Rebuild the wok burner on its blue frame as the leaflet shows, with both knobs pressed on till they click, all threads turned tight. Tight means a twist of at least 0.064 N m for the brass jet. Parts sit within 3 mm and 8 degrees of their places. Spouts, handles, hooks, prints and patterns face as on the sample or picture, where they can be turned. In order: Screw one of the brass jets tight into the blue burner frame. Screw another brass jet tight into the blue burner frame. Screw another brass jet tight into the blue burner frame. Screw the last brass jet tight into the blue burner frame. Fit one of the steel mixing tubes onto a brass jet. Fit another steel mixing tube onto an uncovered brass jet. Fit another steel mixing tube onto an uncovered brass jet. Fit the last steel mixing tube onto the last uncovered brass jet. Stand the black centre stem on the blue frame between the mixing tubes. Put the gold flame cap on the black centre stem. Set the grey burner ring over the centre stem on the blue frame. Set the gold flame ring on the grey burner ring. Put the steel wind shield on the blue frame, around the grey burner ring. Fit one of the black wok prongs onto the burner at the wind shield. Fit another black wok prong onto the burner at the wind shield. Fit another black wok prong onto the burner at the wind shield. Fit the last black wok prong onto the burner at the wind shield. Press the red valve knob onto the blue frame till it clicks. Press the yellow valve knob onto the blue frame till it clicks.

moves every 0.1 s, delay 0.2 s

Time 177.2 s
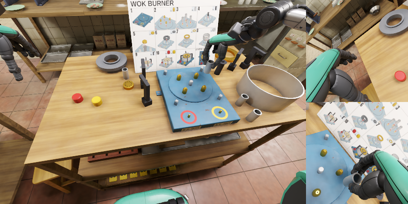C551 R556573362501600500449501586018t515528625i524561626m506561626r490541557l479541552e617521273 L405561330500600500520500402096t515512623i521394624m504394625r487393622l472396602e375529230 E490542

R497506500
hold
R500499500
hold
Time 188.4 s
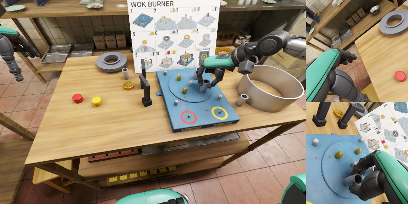C551 R553585344501600505423498564017t515527624i524558625m506561626r490543556l478541551e623528262 L405561330500600500520500402096t515512623i521394624m504394625r487393622l472396602e375529230 E490542

Rm500501500
R501500500t500499500i500502500m500502500
R500488501499498500500t500499500i500502500m500502500
R497474502499496500500t500497500i500503500m500503500
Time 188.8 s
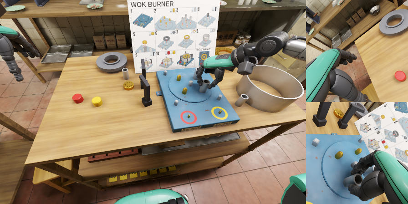C551 R553585344501600505423498564020t515525624i524559625m507562626r490543556l478541551e623529262 L405561330500600500520500402096t515512623i521394624m504394625r487393622l472396602e375529230 E490542

R484465505500494500500t500492500i500512500m500510499r500499504l501498502
R469466510500493500500t500487500i500517500m500515499l501498505
R455476515499492500500t500485500i500518500m500517499r500497504l500498505
R447489518499491500500t500491500i500512500m500511500r500499505e472481544
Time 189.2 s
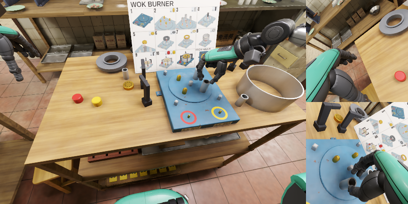C551 R551577345501600504420499560029t515522624i524565625m507567626r490542557l478541552e622527264 L405561330500600500520500402096t515512623i521394624m504394625r487393622l472396602e375529230 E490542

R444497519499491501500t500498500r500499505l500500502e466483543
R444497519500492501500r500501503l501500502e463485541
R444497518500492501500r500500502
R444497518500492500500l500500502
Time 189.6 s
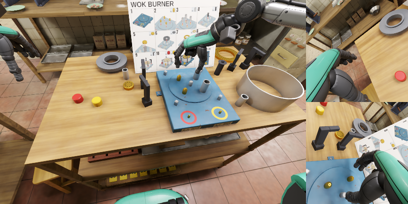C551 R531571351501600503413500550059t515509624i524583625m507583625r490540564l478539557e611520280 L405561330500600500520500402096t515512623i521394624m504394625r487393622l472396602e375529230 E490542

R444497519499492500500
R444498519499492501500e450498530
R444498519500492501500
R444497519501492501500
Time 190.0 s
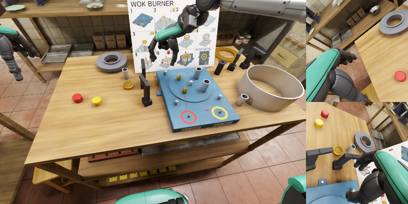C551 R508569359501600501408500540058t515510625i524583625m507584625r490540566l478539559e593517295 L405561330500600500520500402096t515512623i521394624m504394625r487393622l472396602e375529230 E490542

R445501519500492500500
R447506519500492500500
R455521516500492500500
R466535511500493501500
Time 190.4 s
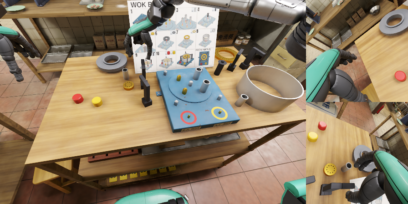C551 R485568366500600500404500529058t515510625i524583625m507584625r490540566l478539559e570519305 L405561330500600500520500402096t515512623i521394624m504394625r487393622l472396602e375529230 E490542

R482538507500494501500e469522501
R494531504501496500500
R501517502501498500500
hold
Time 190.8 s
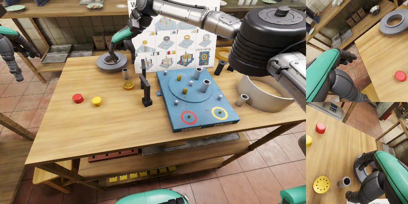C551 R470580370500600499402501518058t515510625i524583625m507584625r490540566l478539559e550528307 L405561330500600500520500402096t515512623i521394624m504394625r487393622l472396602e376529230 E490542

R501500500
hold
hold
R500506499t500505500i500495500m500495500
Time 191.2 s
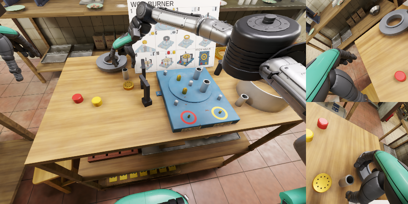C551 R470584371500600500401500517058t515510625i524583625m507584625r490540566l478539559e549530307 L405561330500600500520500402096t515512623i521394624m504394625r487393622l472396602e375529230 E490542

R500512499
R500515499i500495500m500495500
R499515499t500504500i500495500m500495500
R499514499t500504500i500495500m500494500
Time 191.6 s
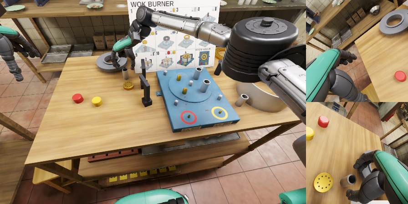C551 R470587371500600499401500517050t515514625i524579625m507579626r490540566l478539559e549531307 L405561330500600500520500402096t515512623i521394624m504394625r487393622l472396602e375529230 E490542

R500513499t500504500i500495500m500495500
Rt500504500i500495500m500494500
R500502500t500504500i500495500m500494500
Rt500505500i500495500m500494500
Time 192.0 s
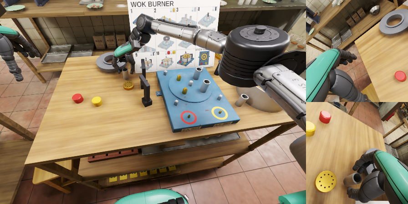C551 R470593370500600499401501516039t515518625i524573625m507573626r490540566l478539559e548534307 L405561330500600500520500402096t515512623i521394624m504394625r487393622l472396602e375529230 E490542

R500500500t500505500i500495500m500494500
Rt500505500i500495500m500494500
Rt500505500i500495500m500494500
Rt500505500i500495500m500500499
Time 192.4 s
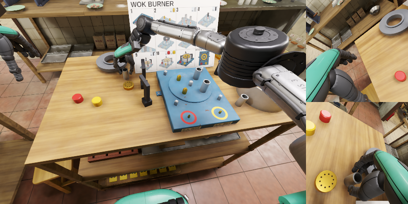C551 R470593370500600500401500517026t515524625i524566625m507565626r490540566l478539559e548535307 L405561330500600500520500402096t515512623i521394624m504394625r487393622l472396602e375529230 E490542

Rt500501500i500495500
Ri500494500
Rt500508498i499497499m500495499
Rt501514497i499496498m499493499r500500497l501501498
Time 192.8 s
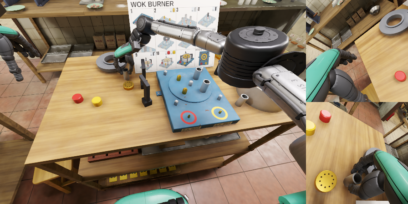C551 R470593370500600500401500517021t515526625i524562626m507564625r490540566l478539559e548535307 L405561330500600500520500402096t515512623i521394624m504394625r487393622l472396602e375529230 E490542

R500492500t501511497i499498498m499495499
R500480500t501511497i499496498m500495498r500500497l501501497
R500464500t501512497i499495498m500493497r500500497
R500451500t501512497i499494498r500500497l500500498e503476499
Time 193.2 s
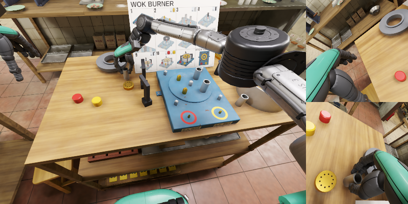C551 R470591370500600500401500517018t515528624i524561625m506563626r490540563l479540557e548535307 L405561330500600500520500402096t515512623i521394624m504394625r487393622l472396602e375529230 E490542

R501443500t501514496i499494498m500492497r500500497l500500498e502471498
R504441498t501516496i499493498m500491497r500500497l500500498e503470498
R513448493t501517495i499492498m500491496l500501498e517473497
R528458487r500501498l500501498e536476497
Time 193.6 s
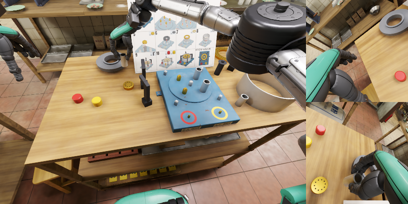C551 R470572370500600500401500517018t516528624i524561625m506563625r490540560l479540555e549526307 L405561330500600500520500402096t515512623i521394624m504394625r487393622l472396602e375529230 E490542

R542476481m499490496l500501498
R550493477r499501498l500501498
R552507475
R552512474e559504482
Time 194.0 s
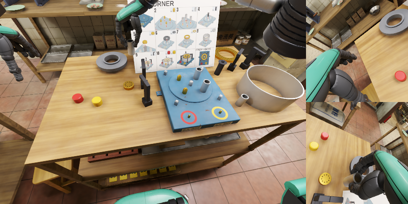C551 R482558365500600500401500517017t516529624i524560625m506562625r490541557l478541552e562516306 L405561330500600500520500402096t515512623i521394624m504394625r487393622l472396602e376529230 E490542

R552514474r500502499e555504478
R552514474e551506475
R552515474e548509472
R552514475e545511469
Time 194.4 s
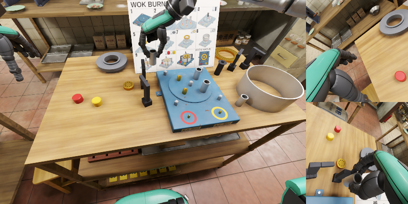C551 R503562355500600500401500517017t516529624i524560625m506562625r490542556l478542551e587517299 L405561330500600500520500402096t515512623i521394624m504394625r487393622l472396602e375529230 E490542

R552514475e541512467
R551514475e538511464
R542516479
R527519487
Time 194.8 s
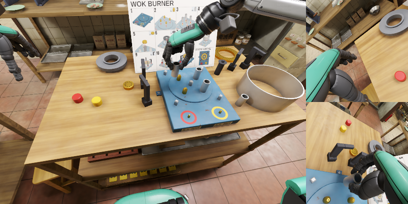C551 R522567346500600500401500517017t516529624i524560625m506562625r490543556l478542551e606521287 L405561330500600500520500402096t515512623i521394624m504394625r487393622l472396602e375529230 E490542

R513517494
R504510498
hold
hold
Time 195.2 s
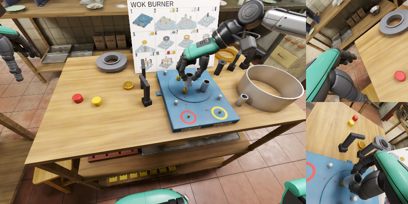C551 R534575340500600500401500517017t516529624i524560625m506562625r490543556l478542551e614525278 L405561330500600500520500402096t515512623i521394624m504394625r487393622l472396602e375529230 E490542

hold
hold
hold
R501499501
hold
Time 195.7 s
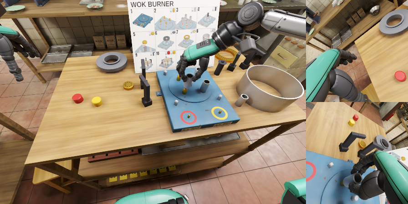C551 R534575340500600499401500517017t516529624i524560625m506562625r490543556l478542551e614525278 L405561330500600500520500402096t515512623i521394624m504394625r487393622l472396602e375529230 E490542

hold
hold
R499503499503500501500
R498506498505500502500t500517495m500490495
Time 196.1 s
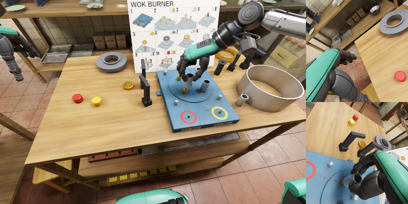C551 R534575341500600499401500517017t516529624i524560625m506562625r490543556l478542551e614525278 L405561330500600500520500402096t515512623i521394624m504394625r487393622l472396602e375529230 E490542

R499510498
R499511498
R500512500
R500512500
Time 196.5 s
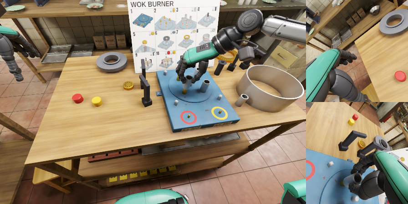C551 R534577340498600504401498516017t516528624i524560625m507562625r490543556l478542551e615526276 L405561330500600500520500402096t515512623i521394624m504394625r487393622l472396602e375529230 E490542

R500512500
R500512499
R500509499
R500506500
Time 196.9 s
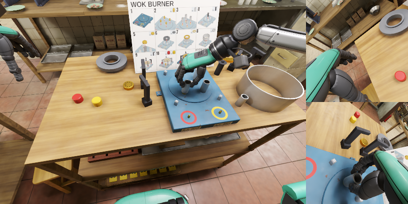C551 R534583340498600504401498517017t515528624i524560625m507562625r490543556l478542551e615528277 L405561330500600500520500402096t515512623i521394624m504394625r487393622l472396602e375529230 E490542

hold
hold
hold
Rt500508498i499497499m500495498
Rt501500500i500499500m500499500
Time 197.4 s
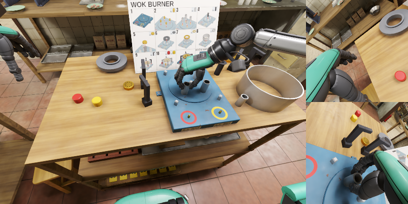C551 R534585341498600504401498517017t515528624i524560625m507562625r490543556l478542551e615528277 L405561330500600500520500402096t515512623i521394624m504394625r487393622l472396602e376529230 E490542

Rt500499500i500501500m500501500
R500499499t500499500i500502500m500502500
R501490499500501500500t500499500i500503500m500502500
R504479500t500498500i500503500m500503500
R517474499500502500500t500492500i500510500m500508500r500498504l500499503
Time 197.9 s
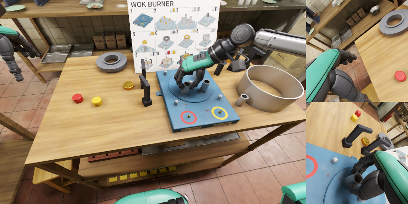C551 R534585340499600503401498517022t515526625i524562625m507565625r490543556l478542551e615528277 L405561330500600500520500402096t515512623i521394624m504394625r487393622l472396602e375529230 E490542

R532476496499503500500t500488500i500515500m500513500
R544484494499504500500t500486500i500517500m499515500r500498507l501498506
R550491494499504500500t500491500l500499503
R552496494499504499500r500500504l500500503
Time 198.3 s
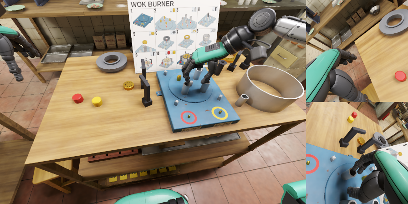C551 R543576339498600503402498520043t515517625i524575626m507576625r490541559l478541554e619528272 L405561330500600500520500402096t515512623i521394624m504394625r487393622l472396602e376529230 E490542

R552496494499503499500i499501500r500500502l500500502
R552496494499503499500r500500502
R553496494499504500500r500500502
R553497494499504499500l501500501
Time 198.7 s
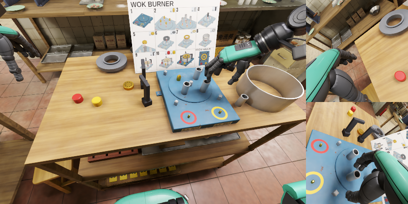C551 R563574337499600502403498525057t515510625i524583625m506583625r490540564l478540558e624529260 L405561330500600500520500402096t515512623i521394624m504394625r487393622l472396602e375529230 E490542

R551500494499504499500
R544511495499503499500
R534524496499503500500l500499501e501505489
R520529498498503500500e500505494
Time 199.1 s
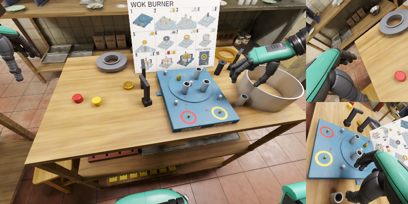C551 R585573335499600502405499531057t515510625i523583625m506583625r490540566l479540559e627531250 L405561330500600500520500402096t515512623i521394624m504394625r487393622l472396602e375529230 E490542

R508524499e499504498
R502513500500501499500e499501499
Re499500499
hold
